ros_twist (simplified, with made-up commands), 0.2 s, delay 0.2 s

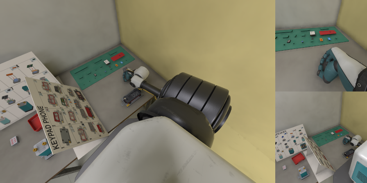R 445 -373 -2, 34 45 -83, 77 -64 -3, 0, tips 17 35 106, 19 55 108, 6 44 67, -10 40 60, -21 40 54. Base. Head -50 60. Camera 33 -56 684, 32 -38 -87, -76 -64 0

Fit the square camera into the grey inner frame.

twist: {linear: {x: 0.003, y: -0.001, z: 0.043}, angular: {x: 0.00, y: 0.00, z: 0.00}}
gripper: {position: 0.000}
thumb: {thumb_x: 0.000, thumb_y: 0.000, thumb_z: 0.000}
index: {index_x: 0.000, index_y: 0.000, index_z: 0.000}
middle: {middle_x: 0.000, middle_y: 0.000, middle_z: 0.000}
ring: {ring_x: 0.000, ring_y: 0.000, ring_z: 0.000}
little: {little_x: 0.000, little_y: 0.000, little_z: 0.000}
cmd_vel: {linear: {x: 0.000, y: 0.000}, angular: {z: 0.00}}
head: {pan: 0.00, tilt: 0.00}
